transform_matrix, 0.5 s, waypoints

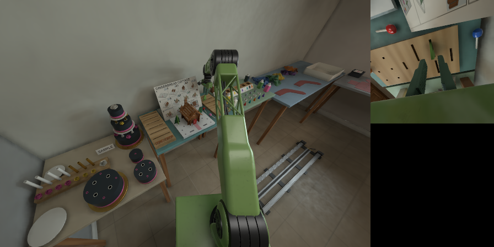R 1093 -87 948, 0 0 -100, 89 46 0, 26. Base. Camera 21 189 1633, 70 -5 -71, -7 -100 0
matrix: -0.461 0.887 0.002 1.093 0.887 0.461 -0.001 -0.087 -0.002 0.001 -1.000 0.948; gripper: 0.026
base: 0.000 0.000 0.000

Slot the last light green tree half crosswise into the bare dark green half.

matrix: -0.461 0.888 0.002 1.093 0.888 0.461 -0.001 -0.087 -0.002 0.001 -1.000 0.920
